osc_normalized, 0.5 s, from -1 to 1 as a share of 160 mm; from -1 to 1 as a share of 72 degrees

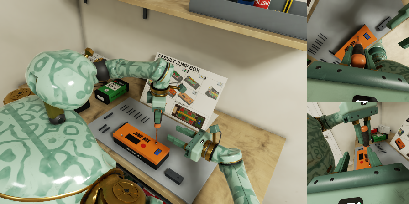R 431 -126 222, -12 99 -6, 99 12 -1, 50. L 450 -22 223, 1 0 -100, -77 -64 -1, 29. Base. Camera -56 -440 804, 59 52 -61, 69 -72 5

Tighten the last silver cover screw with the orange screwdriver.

[0.000, 0.000, 0.000, 0.000, 0.000, 0.000, 0.08, 0.019, -0.011, 0.012, 0.002, 0.006, -0.374, 1.00, 0.000, 0.000, 0.000]
